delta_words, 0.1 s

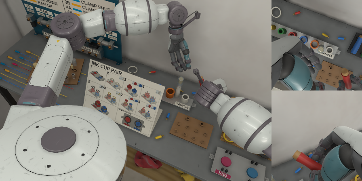R 335 839 646, -18 86 47, 94 1 34, 20, tips 22 38 153, 34 79 154, 9 77 155. L 236 762 725, 37 58 -73, 30 -81 -50, 31, tips 22 -33 153, 34 -84 155, 9 -84 155. Base. Camera 1059, 0 80 61, 100 -1 0

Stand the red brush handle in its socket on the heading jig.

R left 37 up 13 away 4 tipaway 4 ccw 6 tipleft 1 close 15t500509498i499497499m500495498 L up 1 tipaway 0t500500500i500500500m500500500 B500500500
